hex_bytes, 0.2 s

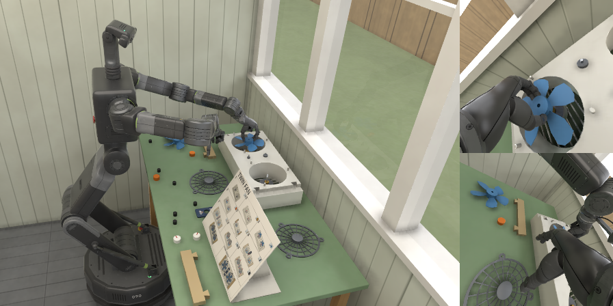R -20 1043 1663, 1 100 0, 23 0 97, 96, tips 15 -12 123, 23 106 124, 6 106 125, -10 40 66, -22 39 60. L 172 1081 1827, 0 100 1, -95 0 -32, 39, tips 16 -18 124, 23 -73 125, 6 -72 125, -10 -43 56, -22 -42 51. Base. Camera 2006, 4 54 84, 100 -6 0

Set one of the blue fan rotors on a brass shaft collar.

8008008008008008000008008008008008008008008008008008008008008008007FC802828800800800BF1800800800800800800800800800800800800800800800800800800
